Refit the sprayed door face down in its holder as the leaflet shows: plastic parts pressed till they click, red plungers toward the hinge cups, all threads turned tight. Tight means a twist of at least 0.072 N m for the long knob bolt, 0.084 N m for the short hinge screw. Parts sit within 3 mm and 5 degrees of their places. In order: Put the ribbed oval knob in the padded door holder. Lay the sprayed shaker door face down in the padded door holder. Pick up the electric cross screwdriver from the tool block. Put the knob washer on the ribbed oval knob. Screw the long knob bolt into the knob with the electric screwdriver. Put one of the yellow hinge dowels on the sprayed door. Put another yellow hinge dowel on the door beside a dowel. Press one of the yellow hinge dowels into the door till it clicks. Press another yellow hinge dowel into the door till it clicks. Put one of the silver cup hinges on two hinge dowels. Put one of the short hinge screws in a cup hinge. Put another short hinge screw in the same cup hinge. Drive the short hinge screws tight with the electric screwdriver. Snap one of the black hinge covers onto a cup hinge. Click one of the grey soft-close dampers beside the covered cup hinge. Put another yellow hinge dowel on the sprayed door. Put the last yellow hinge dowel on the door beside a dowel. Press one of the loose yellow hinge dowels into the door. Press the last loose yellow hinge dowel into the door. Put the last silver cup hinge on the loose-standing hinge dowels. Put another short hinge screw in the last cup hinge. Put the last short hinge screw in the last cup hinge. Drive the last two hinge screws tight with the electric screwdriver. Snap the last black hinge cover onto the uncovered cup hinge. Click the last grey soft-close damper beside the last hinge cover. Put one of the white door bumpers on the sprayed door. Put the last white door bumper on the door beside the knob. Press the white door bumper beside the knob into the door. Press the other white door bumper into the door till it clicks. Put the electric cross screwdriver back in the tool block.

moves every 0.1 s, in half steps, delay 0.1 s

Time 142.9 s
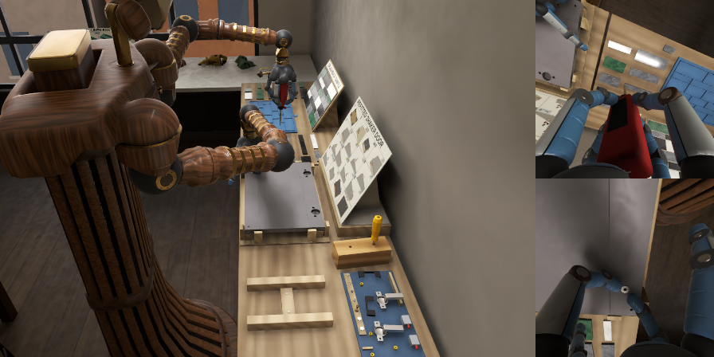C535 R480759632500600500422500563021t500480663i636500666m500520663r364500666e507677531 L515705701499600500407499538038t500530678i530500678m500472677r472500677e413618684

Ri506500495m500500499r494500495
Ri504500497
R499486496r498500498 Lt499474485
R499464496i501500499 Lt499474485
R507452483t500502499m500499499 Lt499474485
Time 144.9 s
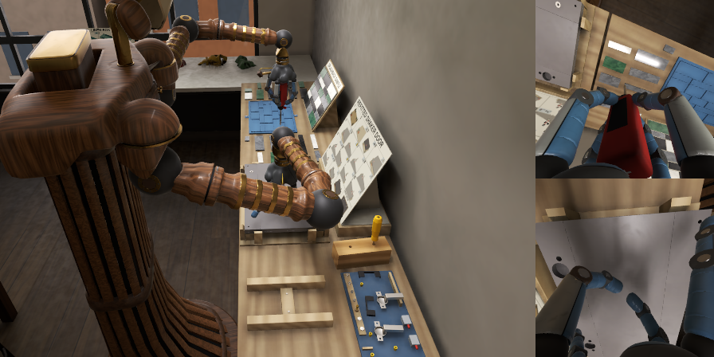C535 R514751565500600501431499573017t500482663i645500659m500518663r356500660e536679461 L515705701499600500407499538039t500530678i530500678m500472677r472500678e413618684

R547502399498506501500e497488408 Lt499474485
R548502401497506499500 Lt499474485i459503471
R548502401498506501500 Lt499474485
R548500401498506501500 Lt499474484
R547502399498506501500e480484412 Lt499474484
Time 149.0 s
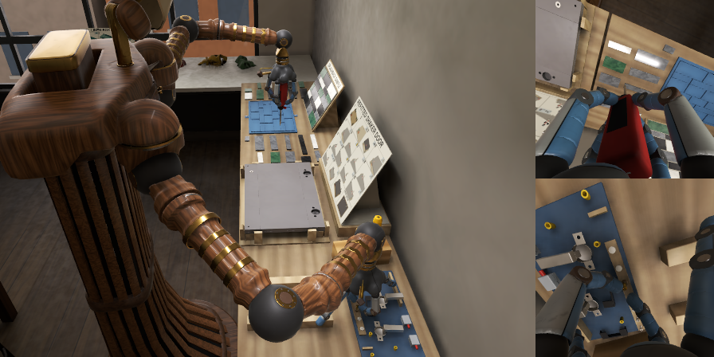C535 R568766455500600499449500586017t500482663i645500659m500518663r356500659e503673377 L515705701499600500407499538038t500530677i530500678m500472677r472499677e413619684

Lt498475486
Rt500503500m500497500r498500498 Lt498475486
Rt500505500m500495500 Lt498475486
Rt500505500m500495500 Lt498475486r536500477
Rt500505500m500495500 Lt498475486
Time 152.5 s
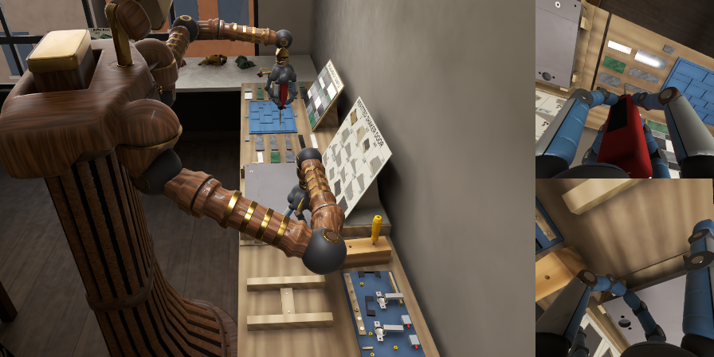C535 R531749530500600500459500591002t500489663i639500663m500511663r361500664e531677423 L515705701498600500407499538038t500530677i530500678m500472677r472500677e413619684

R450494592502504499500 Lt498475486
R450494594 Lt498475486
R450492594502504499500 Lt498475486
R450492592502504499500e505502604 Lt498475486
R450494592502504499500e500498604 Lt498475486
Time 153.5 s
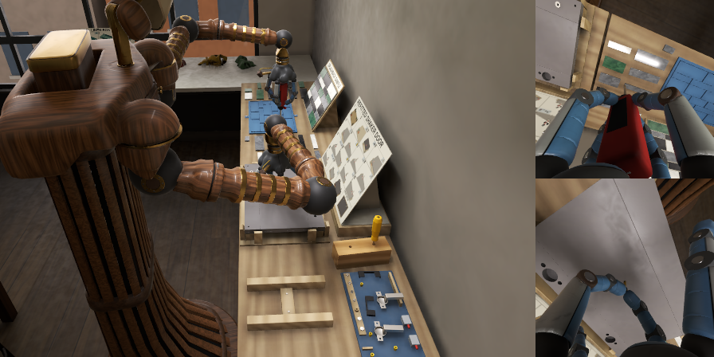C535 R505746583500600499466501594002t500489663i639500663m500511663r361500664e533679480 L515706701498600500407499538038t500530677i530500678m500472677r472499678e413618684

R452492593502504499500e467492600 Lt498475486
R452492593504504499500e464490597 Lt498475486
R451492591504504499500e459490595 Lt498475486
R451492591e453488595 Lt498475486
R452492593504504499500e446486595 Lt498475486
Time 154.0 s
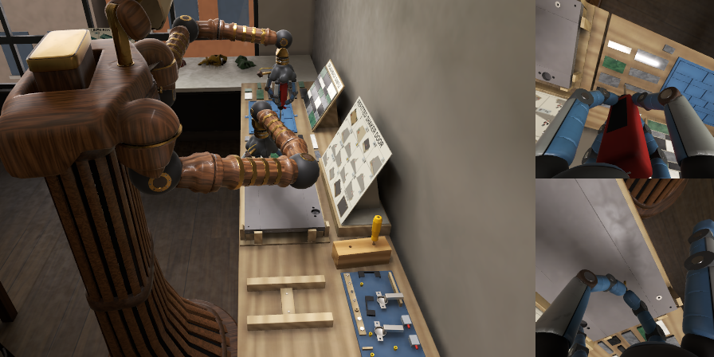C535 R491745609500600499470501595002t500489663i639500663m500511663r361500664e524676507 L515705702498600500407499538038t500530677i530500678m500472677r472499678e413618684

R451492591e443484590 Lt498475486
R456496581502504499500e441490580 Lt498475486
R466504565e447494565 Lt498475486
R481516536e468500535 Lt498475486
R495524510 Lt498475486
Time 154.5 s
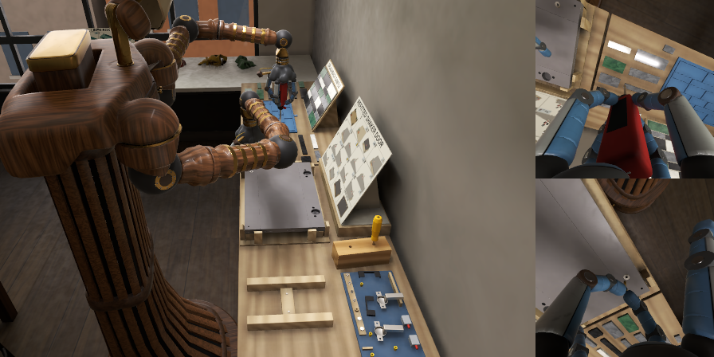C535 R480745631500600498473502596002t500489663i639500663m500511663r361500664e509673530 L514706702499600500407499538038t500530677i530500678m500472677r472499678e413618684

R503518497 Lt498475486
Lt498475486
Lt498475486
Lt498475486
Lt498475486
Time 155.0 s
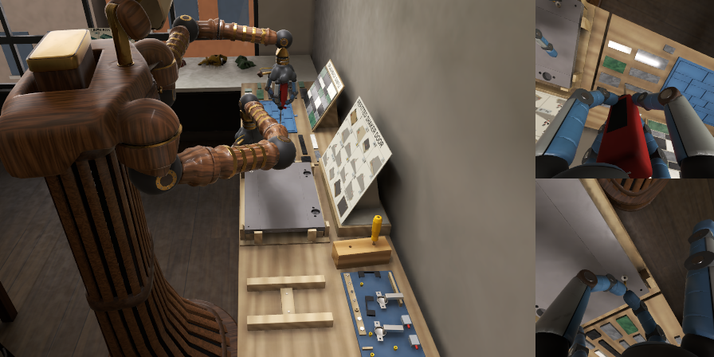C535 R480748632500600499473501596002t500489663i639500663m500511663r361500664e508674531 L515705701498600500407499538038t500530677i530500678m500472677r472499678e413618684

Lt498475486
Lt498475486
Lt498475486r537500476
Lt498475486
Lt498475486
Lt498475486
Lt498475486
Lt498475486
Lt498475486
R499500496 Lt498475486
R499508496 Lt498475486
R497516497 Lt498475486
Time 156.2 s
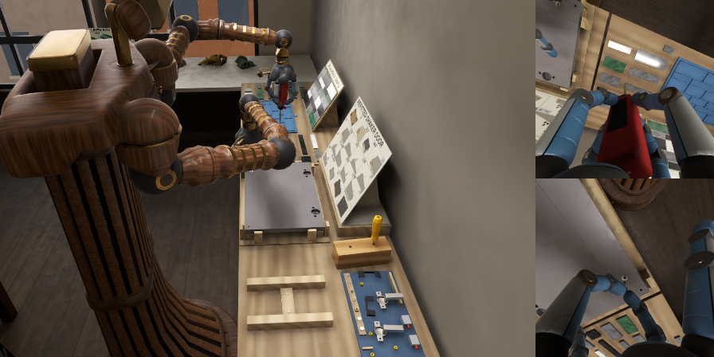C535 R480749632500600500473500596002t500489663i639500663m500511663r361500664e508674531 L515705701499600500407499538038t500530677i530500678m500472677r472500677e413618684

R497514497 Lt498475486
R499510496 Lt498475486
R499506498 Lt498475486
R499504498 Lt498475486
R497504497 Lt498475486
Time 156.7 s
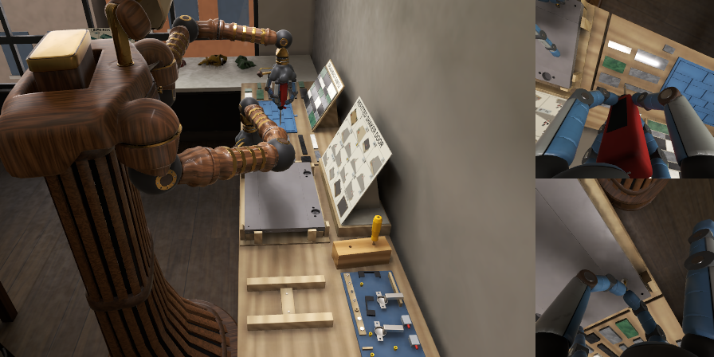C535 R480752632500600500473500596002t500489663i639500663m500511663r361500664e507676531 L515705701499600500407499538038t500530677i530500678m500472677r472500677e413618684

R497504497 Lt498475486
Lt498475486
R499498496 Lt498475486
R499498496 Lt498475486
Lt498475486
Lt498475486
Lt498475486
Lt498475486
Lt498475486
Lt498475486
R499504496 Lt498475486
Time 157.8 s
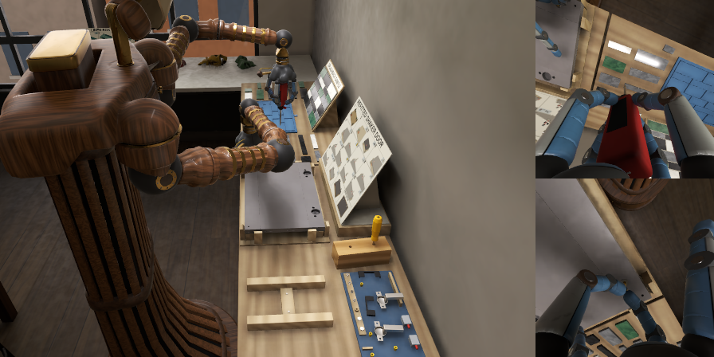C535 R480753632500600500473500596002t500489663i639500663m500511663r361500664e507677531 L515705701499600500407499538038t500530677i530500678m500472677r472500677e413618684

R499510496 Lt498475486
R497516497 Lt498475486
R497516497 Lt498475486
R497510497 Lt498475486
Lt498475486
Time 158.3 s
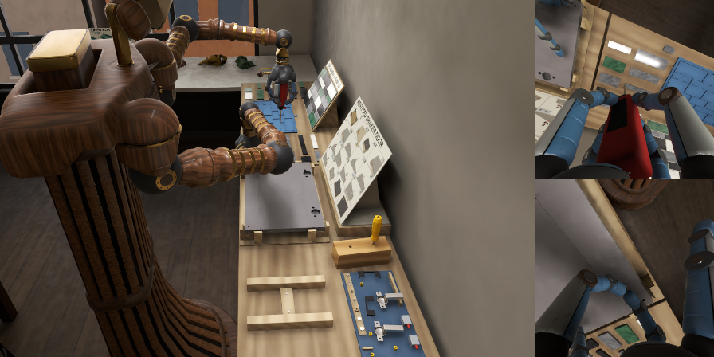C535 R480757632500600499473501596002t500489663i639500663m500511663r361500664e506679531 L515705701499600500407499538038t500530677i530500678m500472677r472500677e413618684

Lt498475486
Lt498475486
Ri502500498m500499500r498500498 Lt498475486
Ri501500499m500499500r499500499 Lt498475486
Rt500499500i501500500m500501500r499500500 Lt498475486
Rt500498500 Lt498475487
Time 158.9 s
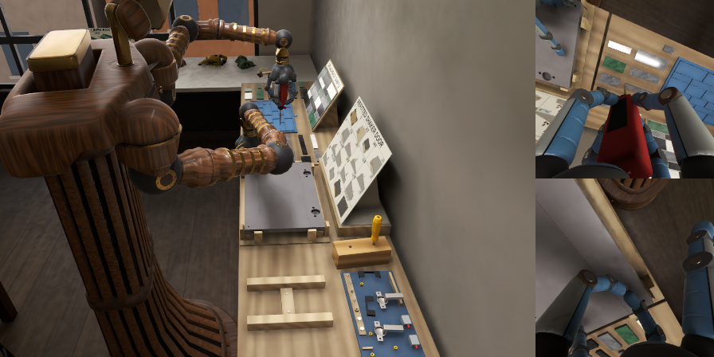C535 R480757632500600500473500596002t500489663i638500665m500511664r363500665e506679531 L515705701499600500407499538038t500530677i530500678m500472677r472500677e413618684

Rt500497500m500503499 Lt498475487
Rt500496500i504500497m500505500r496500496 Lt498475486r537499476
Ri506500496m500504500r494500495 Lt498475486
Ri505500496r494500495 Lt498475486
Ri503500497 Lt498475486
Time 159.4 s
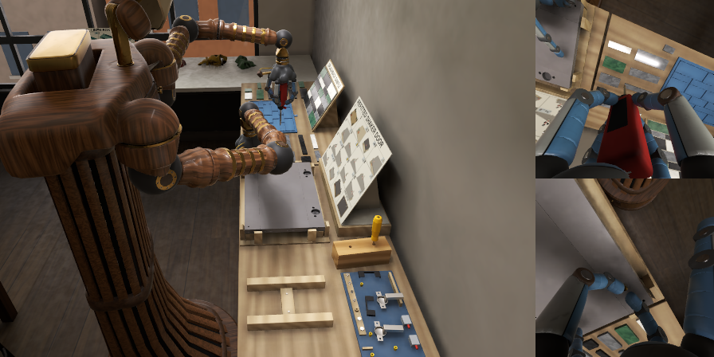C535 R480757632500600500473500596011t500485663i644500660m500515663r357500660e506679531 L515705701499600500407499538039t500530678i530500678m500472677r472500677e413618684

Rr498500498 Lt498475486
R499494498i502500498 L497492497t498475486
R499476498i504500496 L496474495t498475486
R499456492500502500500t500497500m500502500e509476501 L493458486t498475486
R510452467500504500500 L479472459500506500500t498475486e484482497
R523458439500506500500m500502500 L465496430500510500500t498475486e472488499
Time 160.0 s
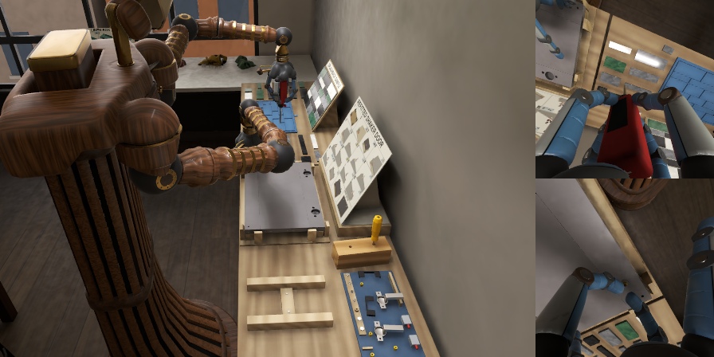C535 R480753632500600500473500596013t500484663i643500660m500516663r355500658e507677530 L514701701499600500407499538039t500530678i530500678m500472677r472500677e412616683

R532476417500510500500i503500497 L456512411500512500500t498475486e462498501
R538492404500512500500 L455516408500514500500t498475486e464500500
R541500399499512503500 L455518408498514501500t498475486e468502500
R541498399499510503500 L452518406498514501500t498475486e475504500
R543500398498510501500i503500497 L452520406498512501500t498475486e475502500
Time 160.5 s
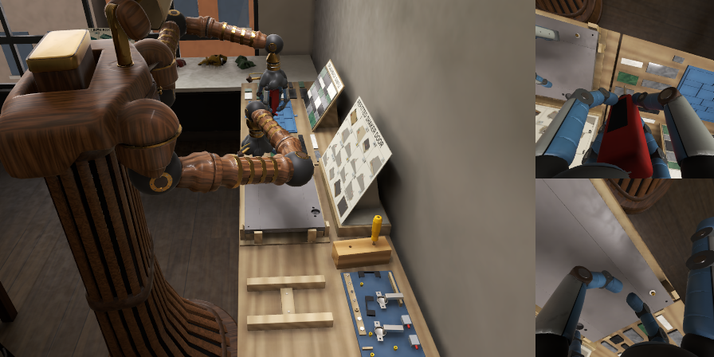C535 R489747610500600501482499598017t500482663i642500661m500518663r354500658e522678510 L503705678499600500412499548039t500530678i530500678m500472677r472500678e402613683

R543500398496512501500 L452520406498512501500t498475486e481502500
R546500401496512501500 L453518408498514501500t498475486e487506500
R548500402498510501500i503500497 L455518408498514501500t498475486e490506501
R553500403498512501500 L452518406498512501500t498475486e494504500
R555500402498512501500i503500497 L453518408498512501500t498475486e501508502
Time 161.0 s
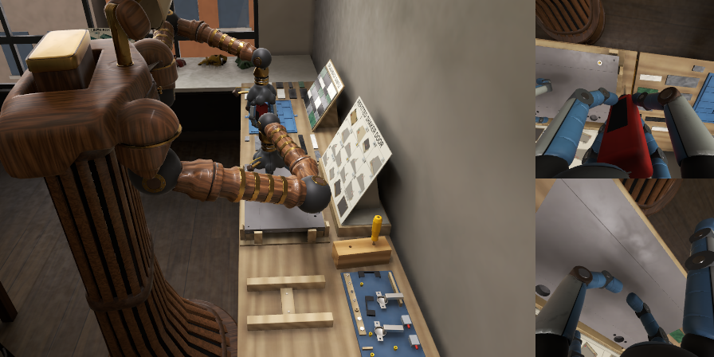C535 R502747584500600501492499600017t500482663i641500662m500518663r354500658e531682483 L491711654499600500419499559039t500530678i530500678m500472677r472500678e395612682

R555500404498510501500i503500497 L458516417498512501500t498475486e505508502
R557498408498510501500i506500494 L465514432498510501500t498475486e510508503
R557500408498510501500i507500494 L475512452500508500500t498475486m506532481e511510502
R557500408497510499500 L483510470t498475486e510512503
R557500408497510499500i505500496 L493504486498502501500t498475486e507506502
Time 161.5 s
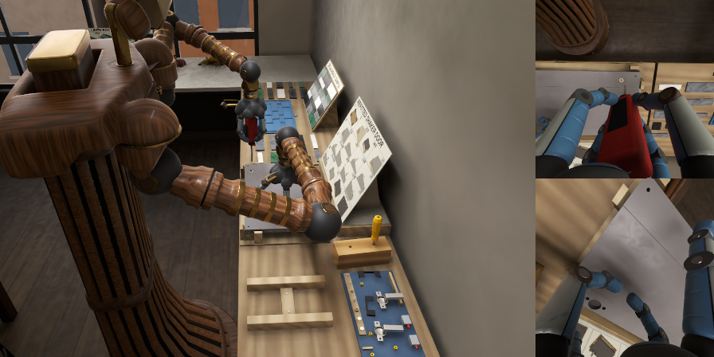C535 R518747558500600501502499600017t500482663i641500662m500518663r354500658e534684455 L481716634499600501425499566039t500530678i530500678m500472677r472500677e396613683

R557498408498512501500i502500498 Lt498475486
R557500408498512501500i501500499 Lt498475486
R557500408498510501500 L497496497t498475486
R560504411498510501500e483490421 Lt498475486
R563508412499510498500e481488426 Lt498475486
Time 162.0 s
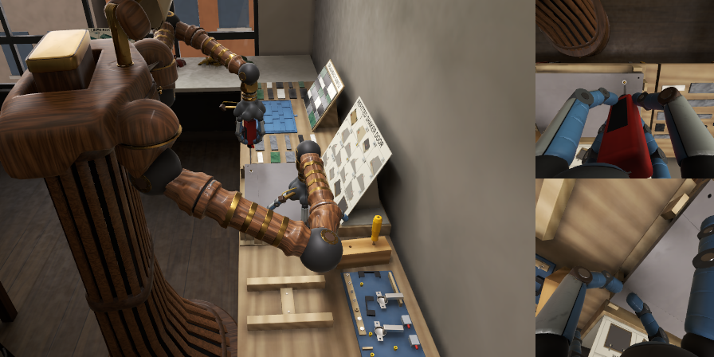C535 R534747533500600501512500599017t500482663i646500658m500518663r354500658e530683429 L480717632499600500426500567039t500530678i530500678m500472677r472500677e396614683

R563512414499510498500e479492433 Lt498475486
R566512415498510501500 Lt498475486
R566514417498510501500 Lt498475486
R569516419499510498500 Lt498475486
R569520419499510498500e478494455 Lt498475485
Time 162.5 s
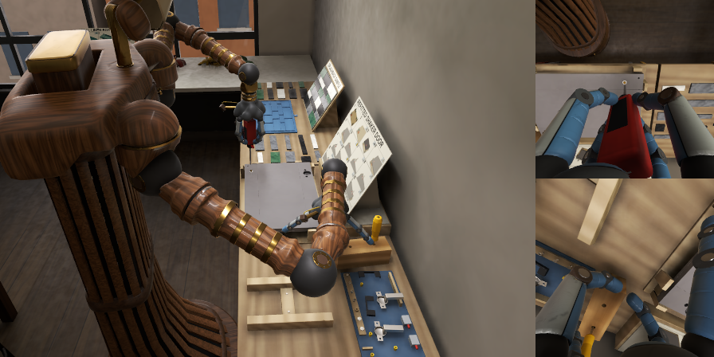C535 R552751511499600500522500598017t500482663i646500658m500518663r354500658e524682410 L480717632499600500426499567039t500530678i530500678m500472677r472500677e396614683

R566520417499510498500e480492460 Lt498475485
R567518419499510498500e482494466 Lt498475486
R565518420500510500500e484498472 Lt498475486r538500476
R558520429500508500500e486500479 Lt498475486
R546522444499506498500e490504489 Lt498475486
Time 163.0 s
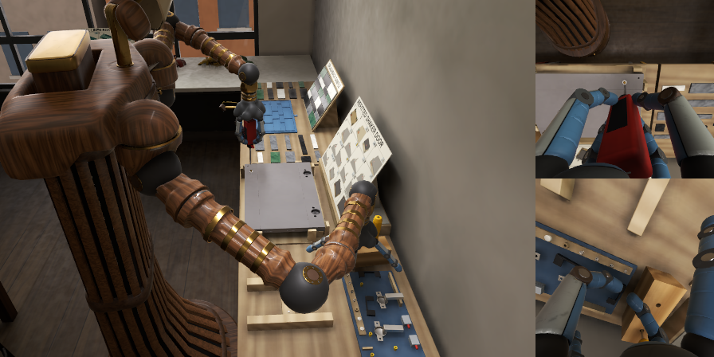C535 R571756489499600500531500595017t500482663i646500658m500518663r354500658e518681399 L480717632499600500426499567038t500530678i530500678m500472677r472499678e396614683

R527528467e495508498 Lt498475486
R509530488 Lt498475486
R499518496 Lt498475486
Lt498475486
Lt498475486
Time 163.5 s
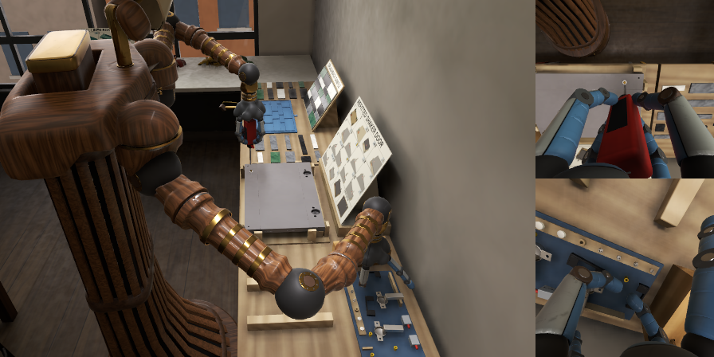C535 R578763481499600500533500594017t500482663i646500658m500518663r354500658e516683397 L480717632499600500426499567038t500530678i530500678m500472677r472500678e396614683

Lt498475486
Lt498475486
Lt498475486
Lt498475486
Lt498475486
Lt498475486
Lt497475486
Lt497475486
Lt497475486
Lt497475486
Lt497475486
L497498499t497475486
Lt497475486r538500475
L499498498t497475486
